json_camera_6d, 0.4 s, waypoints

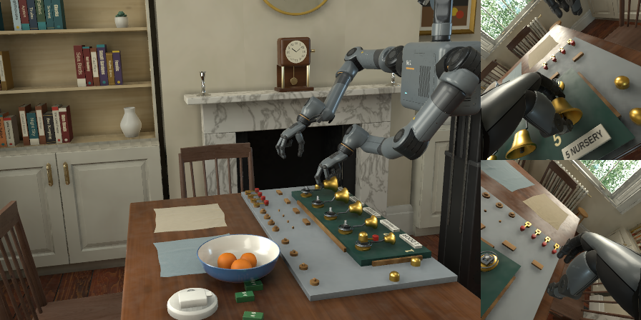R 216 -25 2033, 4 97 24, -98 9 -19, 54, tips 17 11 123, 27 82 125, 6 82 125, -13 40 67. L 360 93 1946, 4 97 24, 99 -8 14, 44, tips 17 -18 124, 26 -79 125, 6 -80 125, -14 -43 56. Base. Camera 654, -3 -97 -24
{"right": {"position": [0.216, -0.025, 2.033], "rotation": [0.201, 0.230, -0.952, -0.979, 0.085, -0.186], "gripper": 0.054, "thumb": [0.017, 0.011, 0.123], "index": [0.027, 0.082, 0.125], "middle": [0.006, 0.082, 0.125], "ring": [-0.013, 0.040, 0.067]}, "left": {"position": [0.360, 0.093, 1.946], "rotation": [-0.154, -0.229, 0.961, 0.987, -0.079, 0.139], "gripper": 0.044, "thumb": [0.017, -0.018, 0.124], "index": [0.026, -0.079, 0.125], "middle": [0.006, -0.080, 0.125], "ring": [-0.014, -0.043, 0.056]}, "base": [0.000, 0.000, 0.000]}

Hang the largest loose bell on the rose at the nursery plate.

{"right": {"position": [0.217, -0.025, 2.033], "rotation": [0.201, 0.230, -0.952, -0.979, 0.085, -0.186], "gripper": 0.054, "thumb": [0.017, 0.011, 0.123], "index": [0.027, 0.082, 0.125], "middle": [0.006, 0.082, 0.125], "ring": [-0.013, 0.040, 0.066]}, "left": {"position": [0.360, 0.097, 1.947], "rotation": [-0.155, -0.229, 0.961, 0.987, -0.081, 0.140], "gripper": 0.030, "thumb": [0.020, -0.040, 0.119], "index": [0.025, -0.066, 0.123], "middle": [0.006, -0.069, 0.123], "ring": [-0.013, -0.043, 0.056]}, "base": [0.000, 0.000, 0.000]}
